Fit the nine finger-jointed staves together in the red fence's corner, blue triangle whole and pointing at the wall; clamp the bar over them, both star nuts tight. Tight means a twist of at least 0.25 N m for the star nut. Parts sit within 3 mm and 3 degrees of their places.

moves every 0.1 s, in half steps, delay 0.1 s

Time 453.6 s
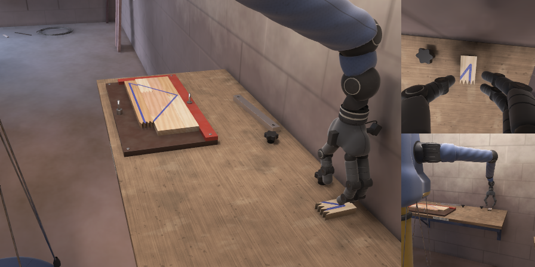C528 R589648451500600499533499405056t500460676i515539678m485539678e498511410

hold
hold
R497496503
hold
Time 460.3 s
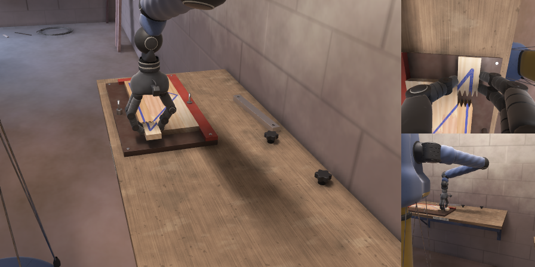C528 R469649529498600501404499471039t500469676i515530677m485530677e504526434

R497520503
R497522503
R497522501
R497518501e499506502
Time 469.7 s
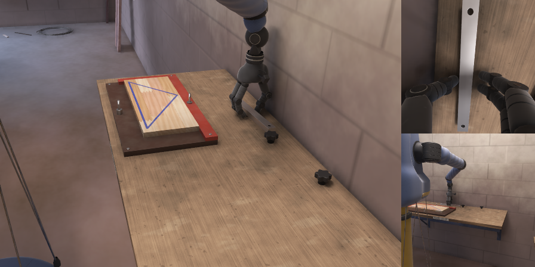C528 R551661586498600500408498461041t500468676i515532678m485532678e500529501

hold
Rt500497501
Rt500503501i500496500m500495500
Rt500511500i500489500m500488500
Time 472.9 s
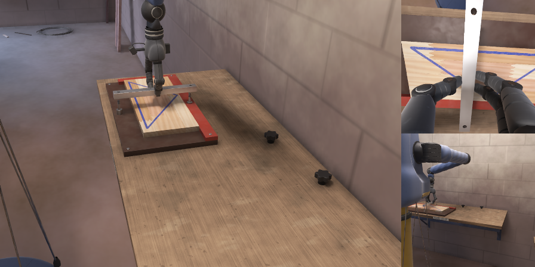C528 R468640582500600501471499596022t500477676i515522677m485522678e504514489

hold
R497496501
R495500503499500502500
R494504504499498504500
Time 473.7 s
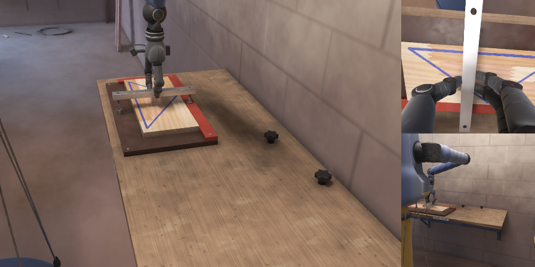C528 R467642583498600500470499595022t500477676i515522677m485522678e504515489

R497506501
R497508501
R498508499
R496506499
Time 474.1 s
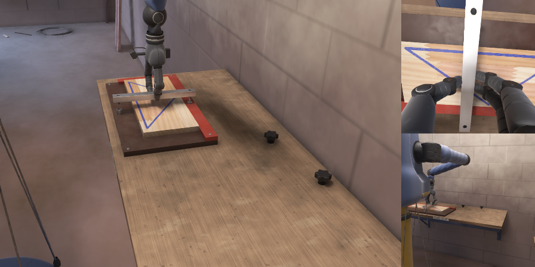C528 R467645583498600500470499595022t500477676i515522677m485522678e503517490

R496506501
R497508501
R497508501
R497506501
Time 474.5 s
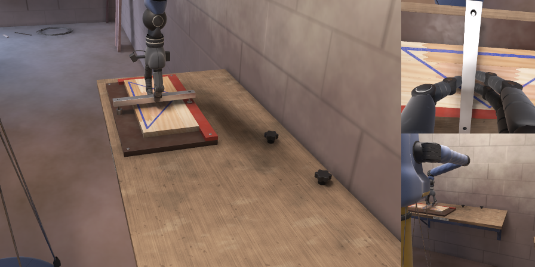C528 R467647583498600501470499595022t500477676i515522678m485522678e503519490

R497506501
R498508499e499506502
R498510499e499506502
R497496501e500504500
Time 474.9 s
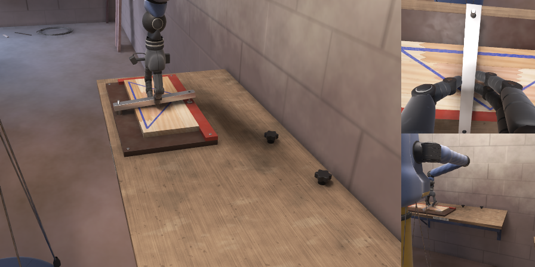C528 R467649583499600501470499595022t500477676i515522677m485521677e503520490

hold
hold
hold
hold
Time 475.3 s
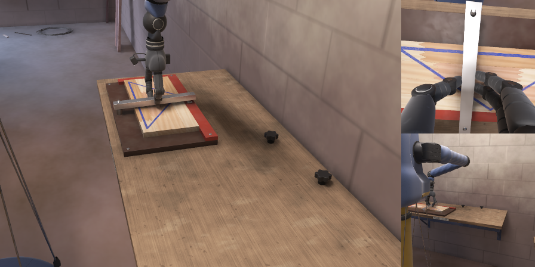C528 R467649583498600500470499595022t500477676i515522677m485522678e503520490

hold
R498494499
R498496499
R497498501
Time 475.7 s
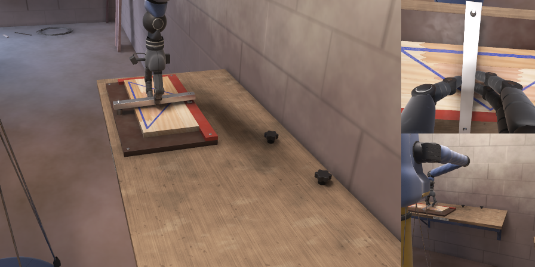C528 R467649583498600501470499595022t500477676i515522677m485522678e503520490

R497500501
hold
R497498501
R497498501
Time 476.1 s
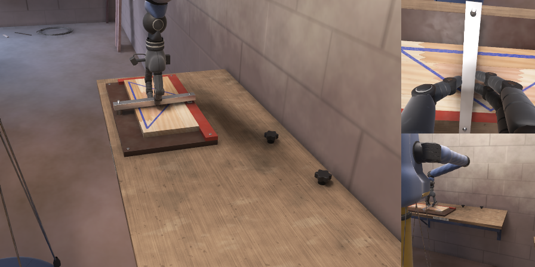C528 R467650583498600501470499595022t500477676i515522677m485522678e503521490

R498500499
R498500499
hold
R497498501
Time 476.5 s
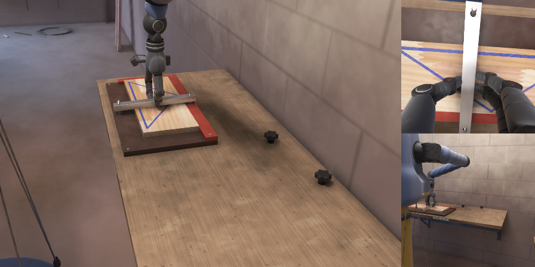C528 R467651583498600501470499595022t500477676i515522677m485522678e503521490

R497500501
R496500501
hold
hold
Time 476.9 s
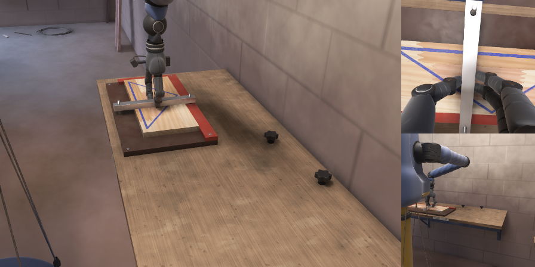C528 R467651583498600501470499595022t500477676i515522677m485522678e503522490

Rt500520492i500483493m500482493
R497498501t500510497i500492497m500491497
Rt500499500i500500501m500501500
Rt500499500i500502500m500502500
Rt500498499i500503500m500503500
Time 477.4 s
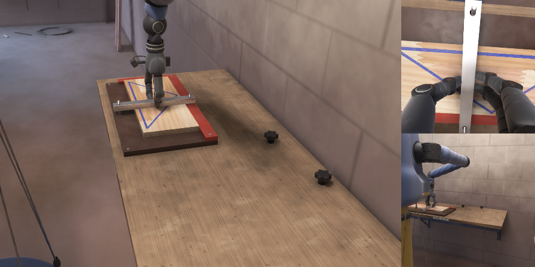C528 R467651583498600501470499595025t500475676i515523678m485523678e503522490

Rt500497500i500504500m500504500
Rt500491500i500509500m500509500
Rt500486500i500514500m500514500
Rt500488500i500512500
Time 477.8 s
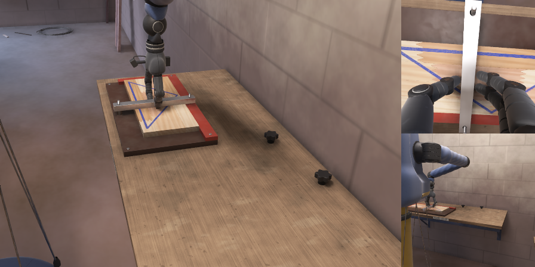C528 R467651583498600501470499595037t500469676i515529678m485529678e503522490

hold
hold
hold
hold
R498488499
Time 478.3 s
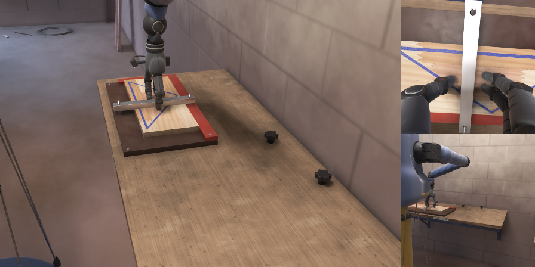C528 R467651583498600501470499595056t500460676i515539678m485539678e503522490

R501474498
R514458490501498498500
R532446473501496498500
R556454451501492498500
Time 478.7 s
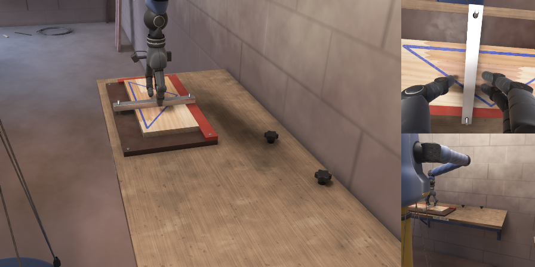C528 R471644580499600501469499595056t500460676i515539678m485539678e504516485

R580478432501490498500e515472412
R594494420501490498500e511480405
R597498418501490498500e509486404
R597498418501488496500e504486406
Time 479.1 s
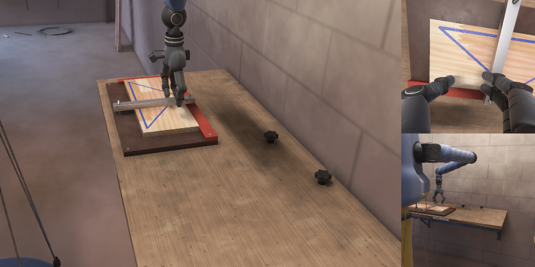C528 R488641566500600502462498593056t500460676i515539678m485539678e506512471

R597496418501488496500
R593500417501488496500
R597494418501490496500
R595498418499490496500e493490426
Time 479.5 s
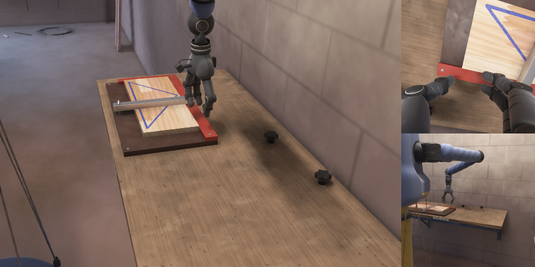C528 R509641548502600503454498589056t500460676i515539678m485539678e507509450

R595498418499488496500e491488432
R597496418501488496500e489492431
R596498416501490496500e489498433
R597496418502490494500e489496446
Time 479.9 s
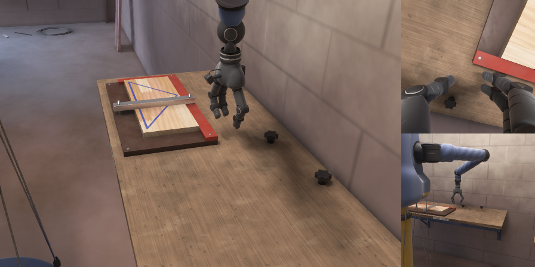C528 R530642530503600504447498585056t500460676i515539678m485539678e505507434

R597498418501488496500
R595498418501488496500
R595494418501490496500e490500461
R595496418502490494500e492500472
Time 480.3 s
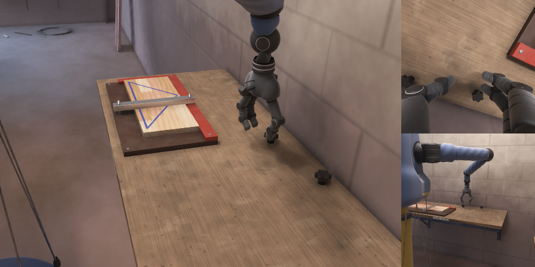C528 R555642510505600506439498579056t500460676i515539678m485539678e502506421

R597496418502490494500e494504479
R597498418501488496500e497510489
R595498418501488496500e499512496
R586498425502490494500e499512496
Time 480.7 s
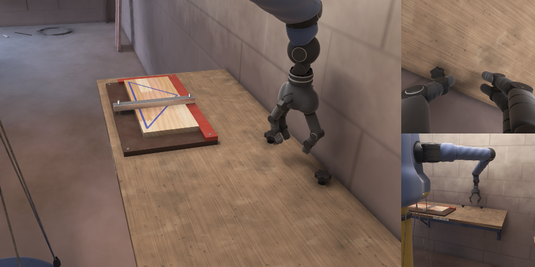C528 R574642495506599508433498574056t500460676i515539678m485539678e501506417

R575500434502492494500e501524503
R554508453501494496500e503536503
R532516473e506538508
R513514487e505528510
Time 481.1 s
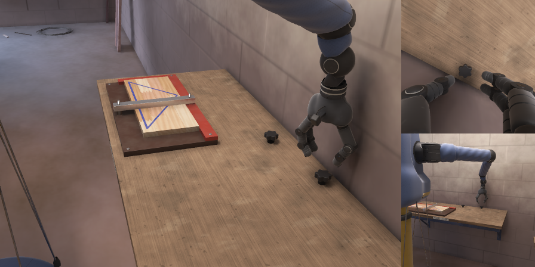C528 R589644482507599510429498570056t500460676i515539678m485539678e500509416

R501504498e504518508
hold
hold
hold
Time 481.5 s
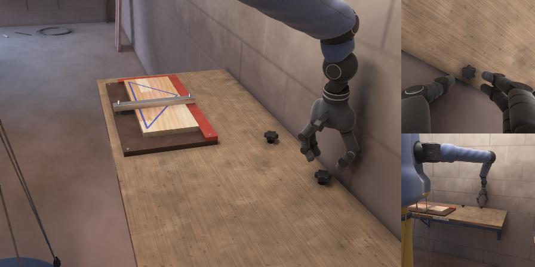C528 R590645481508599510429498570056t500460676i515539678m485539678e500512416

hold
R499506504500498500500
R499514504500496500500
R497524503
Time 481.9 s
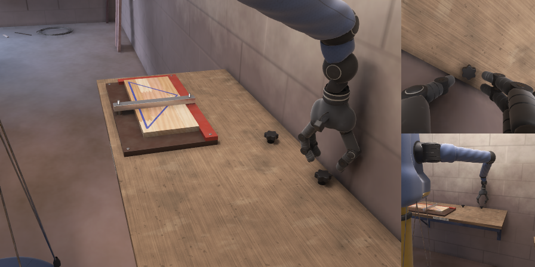C528 R590647482508599510428498569056t500460676i515539678m485539678e501513416

R497530501
R497534501
R497534501
R498526499
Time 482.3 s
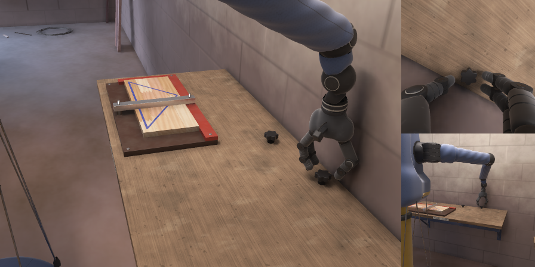C528 R590654482507599510427498569056t500460676i515539678m485539678e501517418

R497518501
hold
R496500501
hold
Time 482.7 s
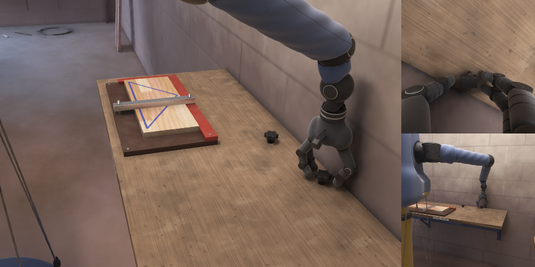C528 R590658482507599510428498569056t500460676i515539678m485539678e501520420

hold
Rt500503500i500497500m500496500
Rt500511500i500489500m500488500
Rt500511500m500488500
Rt500511500i500489500m500489500
Rt500504501i500496501m500495500
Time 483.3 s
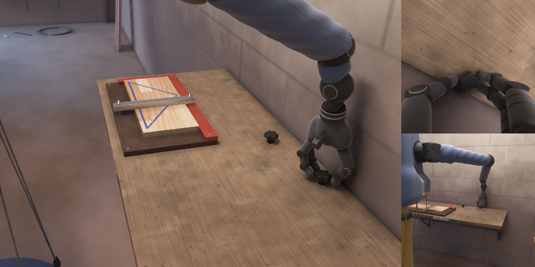C528 R590658482508599510428498569040t500468676i515531678m485530678e501520419

Rt500500501i500501500m500499500
Rt500511496i500492497m500491497
Rt500523491i500484494m500483494
R497494501t500527488i500480493m500479492
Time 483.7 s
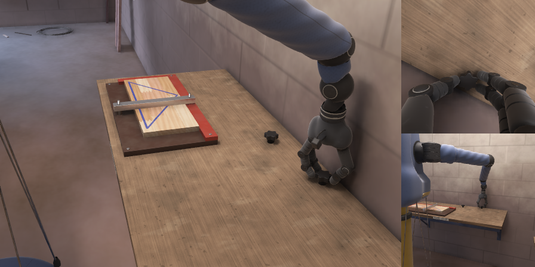C528 R590658482508599510428498569035t500470677i515528678m485527678e501520419

R497480501t500525490
R496460501t500526489i500478493m500477492
R492434504500498500500t500527489e499470496
R485414508500496500500i500477493e497454491
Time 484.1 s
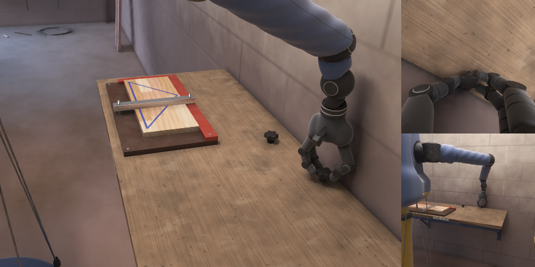C528 R590655482508599510427498569032t500473676i515528677m485526678e501518418

R458408526500490500500
R429418544499480502500
R405446557499474502500
R394476566499470502500e495480490
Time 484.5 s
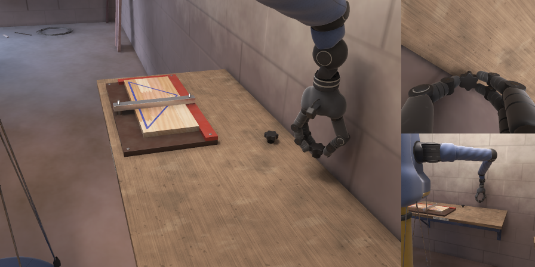C528 R582637487507599511422499563031t500473676i515527678m485526678e499507412

R386496569499468502500e499488502
R386498569499468502500t500526490i500479493e502494507
R384498569499468502500e503496509
R384496569501468503500e504498512
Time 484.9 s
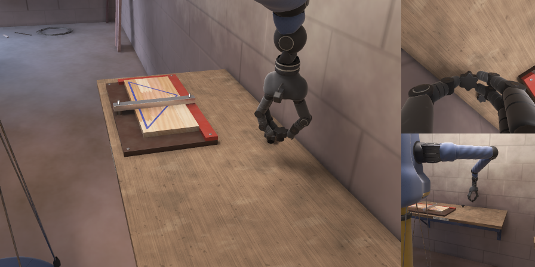C528 R559635501505599512410500544031t500473676i515527678m485526678e498502409

R384496569501466503500e506498519
R387496568499468502500e509496528
R386498569499468502500e513500538
R385498571499468502500e514502540
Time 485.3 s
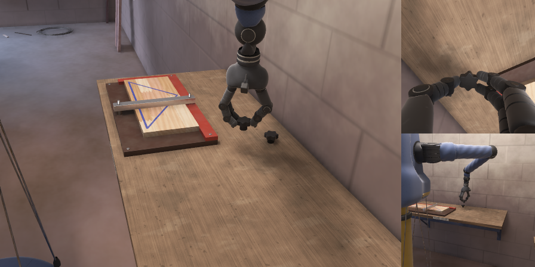C528 R531634517502599512402500518031t500473676i515527678m485526678e499500415

R384498571501468503500t500525490m500478493e513502542
R384498569501468503500e514500553
R387496568500468500500e515500558
R387496568500468500500e515502562
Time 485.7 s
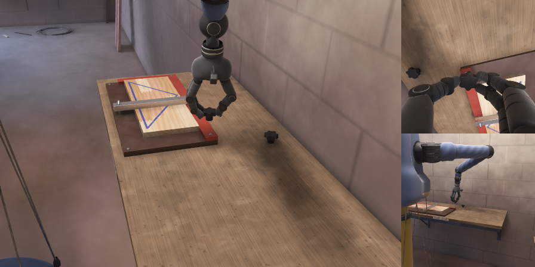C528 R510634530499599512400499497032t500473676i515527678m485526678e502499423

R387498568501468503500e514502572
R386498569501468503500
R386496569499468502500
R386496569500468500500e509504594
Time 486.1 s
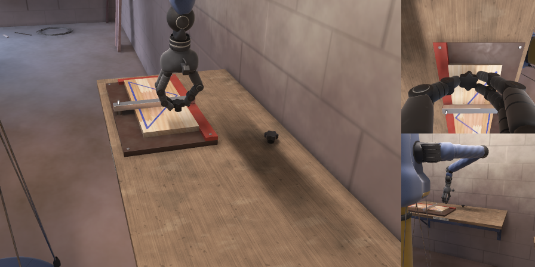C528 R486634544496599512404499474031t500473676i515527678m485526678e505499440

R386496569500468500500e506502597
R387498568499470502500e502506602
R387496568499470502500e498508607
R389498566499470502500e494508608
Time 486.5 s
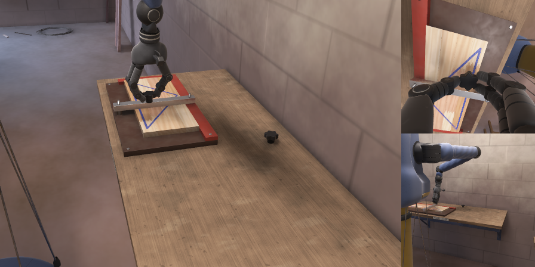C528 R462634559494599510412499452031t500473676i515527678m485526678e506499463

R400502559502472501500e487510601
R418504551502476501500
R443510532502484501500
R467516516499492502500
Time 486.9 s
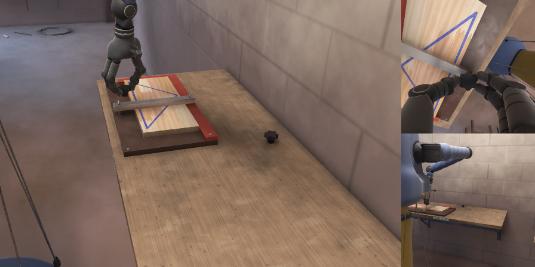C528 R441635571492599509424499435032t500473676i515527678m485526678e504500485

R485512506
hold
hold
hold
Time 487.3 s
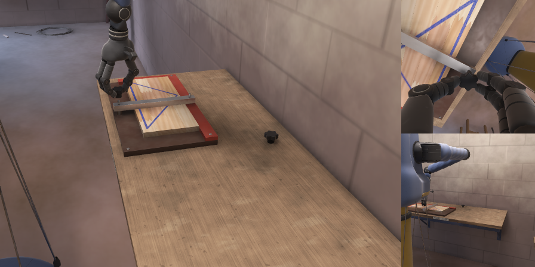C528 R437637573490599508426498432032t500473676i515527678m485526678e503503490

R497498503
R497502503
R497508501
R500510500
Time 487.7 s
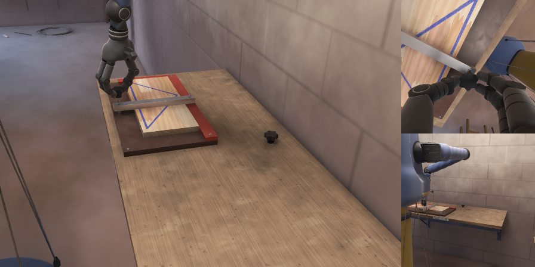C528 R437638574490599508426498432032t500473676i515527678m485526678e503503490

R498510499501498498500
R497508501
R496508501500500500500
R497508501
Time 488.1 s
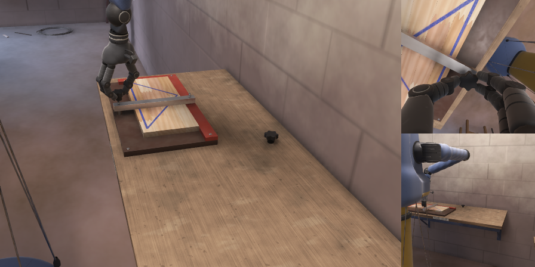C528 R437640574491599508427499432032t500473676i515527678m485526678e503505491

R497498501
hold
hold
hold
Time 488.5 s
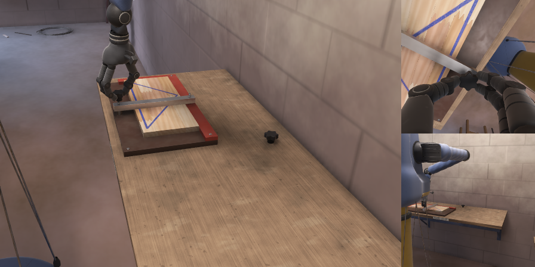C528 R437641574490599508427498432031t500473676i515527678m485526678e503506490

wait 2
R496498499
R496492499
R497486501
R497482501
R497484501
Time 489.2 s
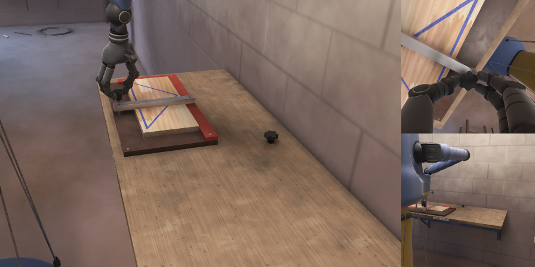C528 R437639574490599508427499432031t500473676i515527678m485526678e503505490

R497488501
hold
hold
hold
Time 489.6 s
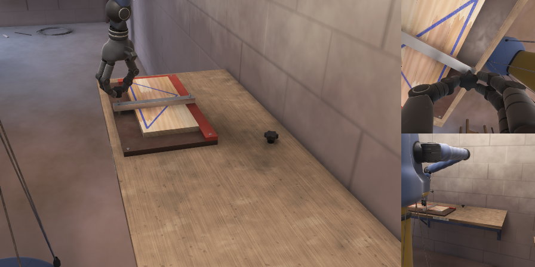C528 R437637574490599508427499432031t500473676i515527678m485526678e503504490

R497500501
R498506499
R498510499
R498508499
R498508499
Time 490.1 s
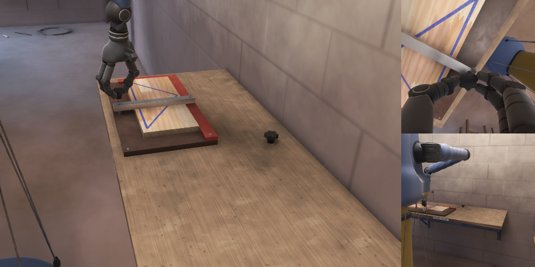C528 R437639573490599508427499432031t500473676i515527678m485526678e503505490

R498508499
R496510501
R496508501
R497498501
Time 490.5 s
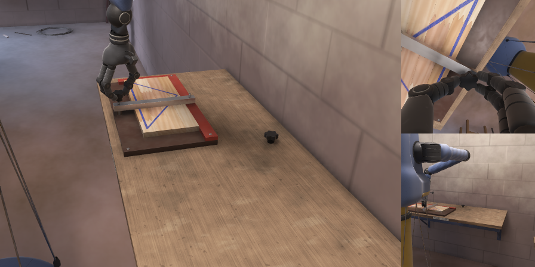C528 R437641573490599508427499432031t500473676i515527677m485526678e503506490

hold
hold
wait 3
R496500501
R494502500
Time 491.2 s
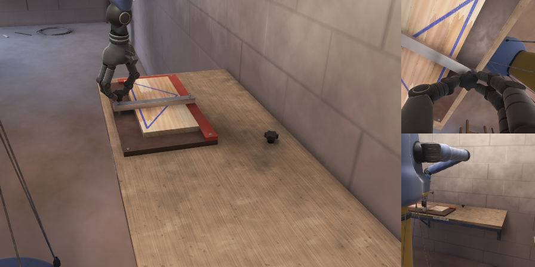C528 R437641573490599508427499432031t500473676i515527677m485526678e503506490

hold
R496504501
R496504501
R494502500
R494502498
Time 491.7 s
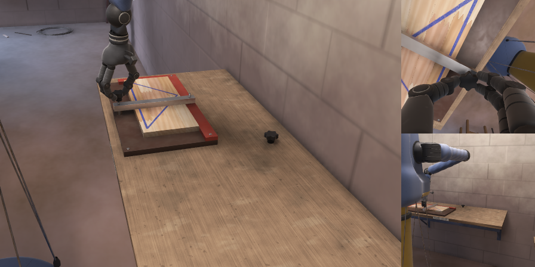C528 R437641573491599508427499432031t500473676i515527677m485526678e503506490

hold
R499498497
hold
R501498498
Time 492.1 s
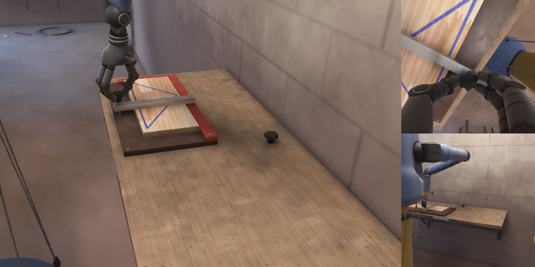C528 R437641573490599508427499432032t500473676i515527678m485526678e503507490

R500498500t500524491
R499498502
hold
R499498504
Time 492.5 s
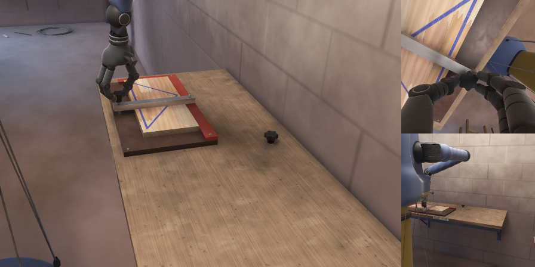C528 R437641573490599508427499432032t500472676i515527678m485526678e503507490

R497498503
R495498503
R494498500
R494498498
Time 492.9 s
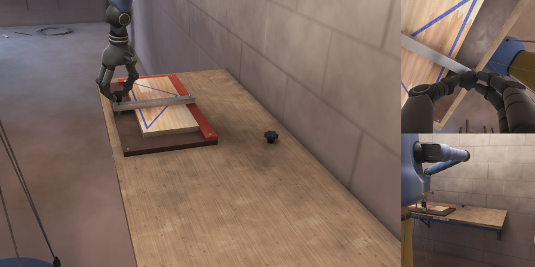C528 R436641573490599508427499432032t500472676i515527678m485526678e503507490

R497496497
R499496496
R499498496t500524491i500480493m500480493
R501498498
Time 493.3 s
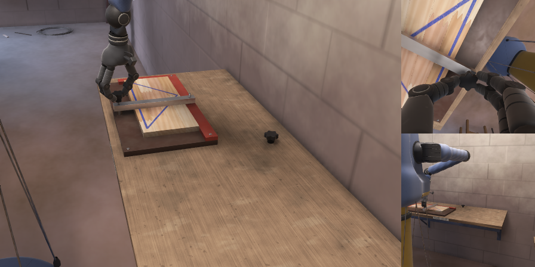C528 R437641573490599508427499432032t500472676i515527678m485526678e503507490

R502498501
R501498503
R501498504
R498498506
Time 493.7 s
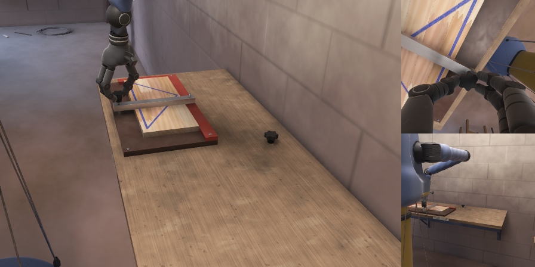C528 R437641573490599508427498432032t500472676i515527678m485526678e503507489

R496498505
R495498503
R492498499t500523491i500481493
R492498497
